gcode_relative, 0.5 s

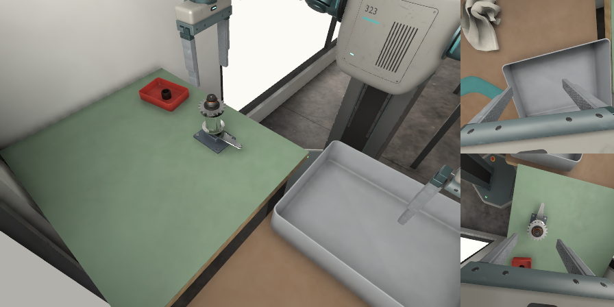R 566 -221 1092, -1 1 -100, 98 18 0, 100. L 541 365 1022, 0 0 -100, 0 -100 0, 128. Base. Camera 927 256 1459, -44 -49 -75, -74 67 -1

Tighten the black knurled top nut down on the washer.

T1 G91 G1 X-0.2 Y0.8 Z2.4 A-0.1 B0.0 C1.0 S100.0
T2 G91 G1 X0.1 Y0.3 Z-0.2
